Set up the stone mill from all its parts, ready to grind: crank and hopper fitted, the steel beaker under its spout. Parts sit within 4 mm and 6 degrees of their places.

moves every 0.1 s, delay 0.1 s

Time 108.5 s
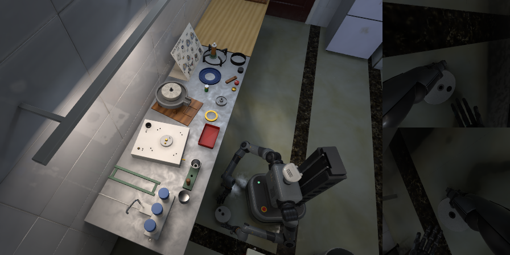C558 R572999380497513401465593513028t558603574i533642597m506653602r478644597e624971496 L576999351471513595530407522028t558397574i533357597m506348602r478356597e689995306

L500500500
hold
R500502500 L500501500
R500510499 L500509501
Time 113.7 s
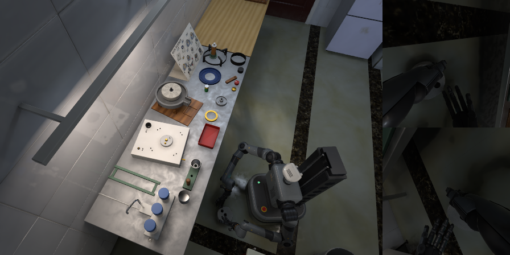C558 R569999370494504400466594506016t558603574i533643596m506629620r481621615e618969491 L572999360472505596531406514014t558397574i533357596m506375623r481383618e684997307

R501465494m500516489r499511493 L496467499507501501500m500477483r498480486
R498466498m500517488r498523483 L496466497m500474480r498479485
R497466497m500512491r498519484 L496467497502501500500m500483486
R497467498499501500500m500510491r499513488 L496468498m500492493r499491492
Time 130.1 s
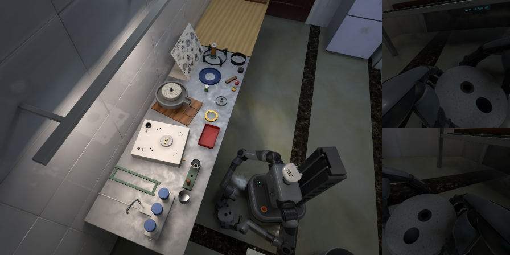C558 R573999376523588458408505461096t505495622i530616617m506604624r482604621e617977479 L580999350498588547599494515096t505504622i530383616m506395624r482394621e683987293

hold
hold
hold
R505491483 L495492515
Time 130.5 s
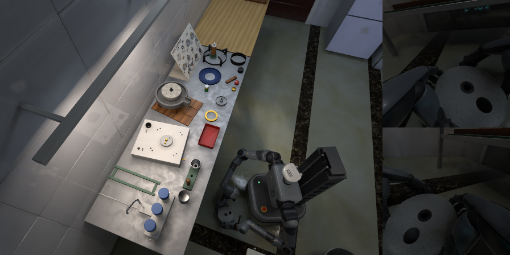C558 R573999376523588458408505461096t504495622i530616617m506604624r482604621e617977479 L581999350498588548599494515096t505504622i530383616m506395624r482394621e683987293

R505494483 L495495515
R506497482 L496497514
R506497482 L496498514
R506496483 L495498515
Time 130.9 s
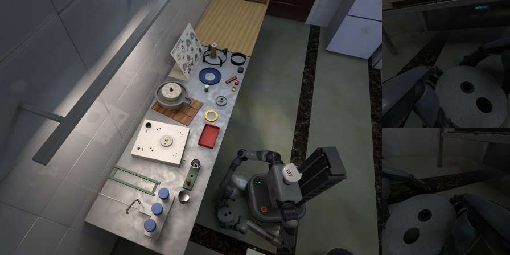C558 R573999376523588458408505461096t504495622i530616617m506604624r482604621e617978478 L581999350498588548599494515096t505504622i530383616m506395624r482394621e683988294

R505495483 L495496515
R505495482 L495495514
R505495482 L495495514
R506497484498497500500 L496498514
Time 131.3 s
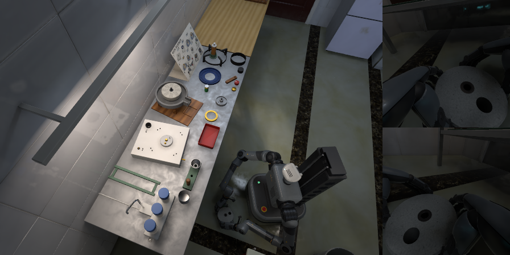C558 R573999376523588458408506461096t505495622i530616617m506603625r482604621e616978477 L580999350498588548599494515096t505504622i530383616m506395625r482394621e683989294

R506500484499497500500 L496501514502503502500
R506500484 L497500514501503502500
hold
hold
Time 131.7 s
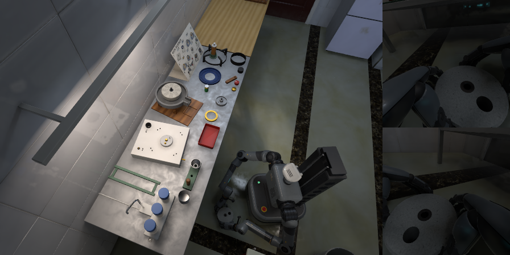C558 R572999376525588460408508461096t505495622i530616617m506603625r482604621e615977475 L580999350500588547599492514096t506504622i530383616m506395625r482394621e681989294

Le494500498
Le486493490
Le482490487
Le481490489
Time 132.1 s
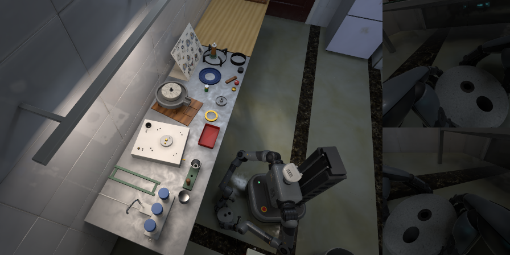C558 R572999376525588460408508461096t505495622i530616617m506603625r482604621e615978475 L580999350500588547599492515096t506504622i530383616m506396625r482394621e676985289

L498497515e481490491
Rt510520503i499485505m500490500 Lt509483503i499513505m500510501e482491493
R508500487t504509502i500493502m500495500 L498499513t504492502i500506502m500505500e488496498
R507503490498498502500t500499500i500501500m500501500 L500502511501502503500t501500500i500499500m500499500e496503503
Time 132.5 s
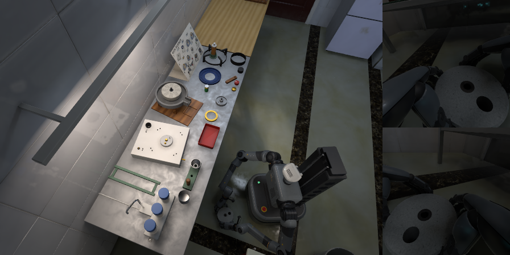C558 R572999376525588459408508461096t505495622i530616617m506603624r482604621e615978475 L580999350500588547599492515096t505505622i530383616m506396625r482394621e669978284

R507504493499498502500i500501499r500501500 L502503509500502502500t500501500i500499499r500499499e502506505
R507503496500499502500t501498500i500501499m500502500r500502500 L503502506500501501500t501501500i500498498m500498500r500498499e504505504
R506502499500500501500t502499500i500500499m500501501r500503500 L504502503500500501500t502501501i500499499m500499500r500496498e505503502
R505502501500501501500t502498500i500502498m500502500r500505498 L505502500500500501500t502501501i500498498m500498499r500495498e506502501
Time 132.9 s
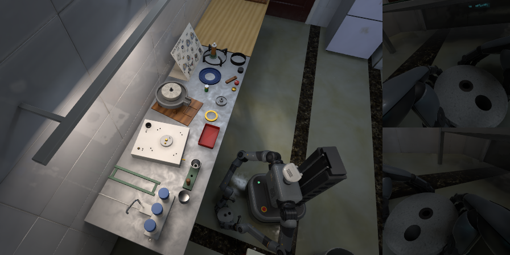C558 R573999375523588459408506461096t504492621i531621614m506608624r482606621e617979476 L581999350498589546599494515096t505508621i531378613m506391624r482392620e671980285

R505501502500501500500t506487496i501508493m500509495r499509495 L504501499500499501500t506513496i501492493m500492495r499492495
R504501502499502500500t509479493i501510491m500511492r499512492 L503501500501497501500t510524490i501492492m500489491r499486491
R503501501498504500500t509479489i501509491m500520485r499514490 L503500501502495501500t509525486i501492492m500482485r498484488
R503501501497506500500t506482489i500504497m500515488r498515489 L503500501502495501500t506519487i500497498m500485488r499489491
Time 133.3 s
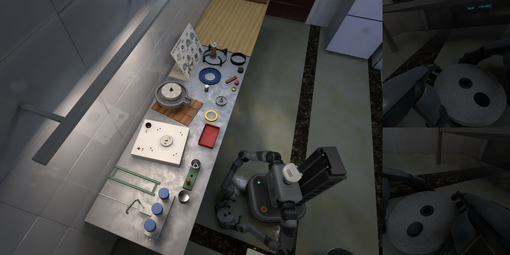C558 R575999376521588457406505465096t513473615i532630605m506621616r481619613e620982477 L582999350495588548598495520096t514529614i532370605m506379615r480378612e675982286

R503500501497505500500t504490492i500500501m500511491 L503501500502495501500i500500501r499493494
R502500501498504500500t502495495i500498502m500503497r499507494 L502501500502495501500r499495496e509505505
R501500500499503500500m500501499 L501500500501497501500t501501499
R501500500499502500500r500502498 L501500500501498501500e501500500
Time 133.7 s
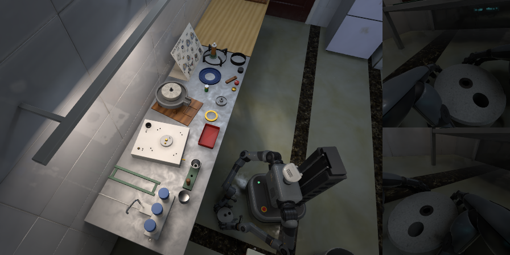C558 R576999376518586453404504471096t516463607i532630606m506631607r480630605e625985478 L583999351491587549597496526096t516537606i532370606m506369607r480370605e679984288

Lr500499499
R500500501500501500500
hold
Rt501500500
